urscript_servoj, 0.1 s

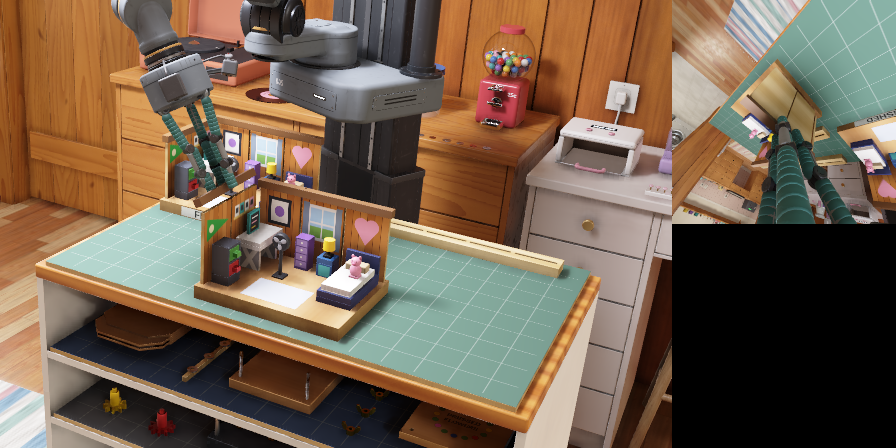R joints -6 -19 44 82 16 70 -38, 546 333 172, -21 45 -87, 35 -80 -50, 22. Torso joints 837. Base. Camera 1321 1458 681, -62 -68 -38, -76 65 7
servoj([-0.1057, -0.3330, 0.7641, 1.4345, 0.2770, 1.2189, -0.6553])
rq_move(211)
set_torso([0.837])
set_base([0.000, 0.000, 0.0000])

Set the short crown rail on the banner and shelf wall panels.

servoj([-0.1085, -0.3337, 0.7756, 1.4358, 0.2913, 1.2051, -0.6550])
rq_move(222)
